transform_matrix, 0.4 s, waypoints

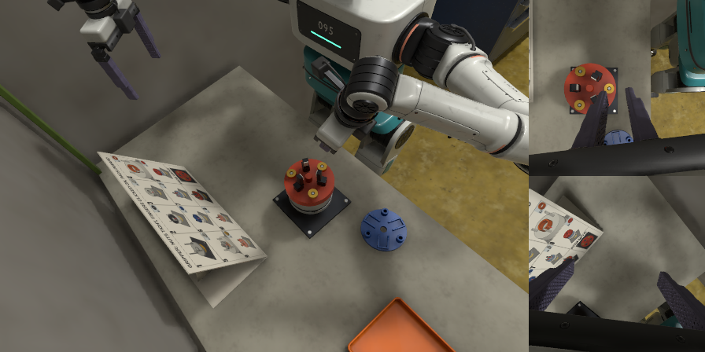R 541 -225 362, 0 0 -100, -82 -58 0, 128. L 343 200 278, -9 -36 -93, -98 -11 14, 27. Base. Camera 654 481 866, -22 -47 -86, -74 65 -16
right matrix: 0.576 -0.818 -0.001 0.541 -0.818 -0.576 0.001 -0.225 -0.002 0.000 -1.000 0.362; gripper: 0.128
left matrix: 0.149 -0.985 -0.092 0.343 -0.927 -0.106 -0.359 0.200 0.343 0.139 -0.929 0.278; gripper: 0.027
base: 0.000 0.000 0.000

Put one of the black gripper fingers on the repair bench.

right matrix: 0.576 -0.818 -0.001 0.541 -0.818 -0.576 0.002 -0.225 -0.002 0.000 -1.000 0.362
left matrix: 0.319 -0.947 -0.050 0.358 -0.936 -0.306 -0.171 0.195 0.147 0.101 -0.984 0.264
